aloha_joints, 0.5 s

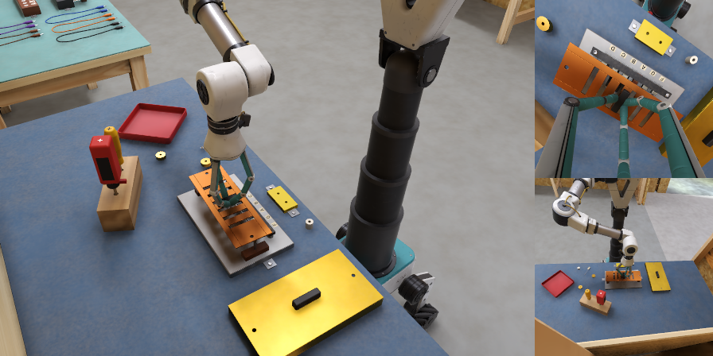R joints 79 29 -108 108 73 -71 -1, 505 -46 82, 0 0 -100, 10 100 0, 7, tips 0 -18 199, 3 4 198, -6 4 198. Torso joints 534. Base. Camera 884 592 808, -45 -59 -67, -79 61 0
[1.380, 0.508, -1.883, 1.880, 1.268, -1.247, -0.023, 0.04, 0.000, -0.018, 0.199, 0.003, 0.004, 0.198, -0.006, 0.004, 0.198, 0.534, 0.000, 0.000, 0.000]

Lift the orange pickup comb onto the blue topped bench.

[1.409, 0.397, -1.845, 1.649, 1.374, -1.264, -0.186, 0.00, 0.000, -0.005, 0.195, -0.007, -0.009, 0.192, 0.004, -0.006, 0.193, 0.534, 0.000, 0.000, 0.000]
